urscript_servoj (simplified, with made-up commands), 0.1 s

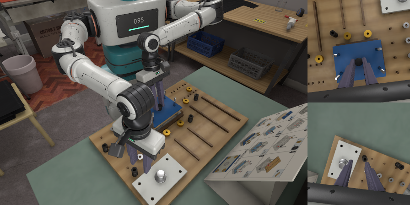R joints 95 20 -90 38 -89 95 -98, 638 -257 103, 0 0 -100, -91 -42 0, 38. L joints 105 -1 -100 90 -89 83 -77, 436 -68 85, 23 5 -97, 21 -98 0, 23. Torso joints 331. Base. Camera 890 -369 619, -62 38 -69, 51 86 1
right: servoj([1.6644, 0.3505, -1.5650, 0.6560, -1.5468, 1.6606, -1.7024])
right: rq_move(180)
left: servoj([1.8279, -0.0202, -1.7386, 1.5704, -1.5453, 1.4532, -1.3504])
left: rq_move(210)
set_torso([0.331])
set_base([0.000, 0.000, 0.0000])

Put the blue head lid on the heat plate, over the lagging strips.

left: servoj([1.8200, -0.0202, -1.7456, 1.5751, -1.5536, 1.4454, -1.3449])
left: rq_move(188)
